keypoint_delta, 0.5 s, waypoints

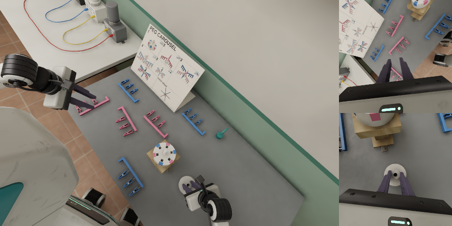R 207 811 77, -14 93 35, 94 0 35, 31. L -229 582 353, 34 90 26, -5 29 -96, 30. Base. Camera 832, 13 86 49, 99 -14 0

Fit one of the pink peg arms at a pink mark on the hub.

R503482495528500510471499489 L500500500 B500500500
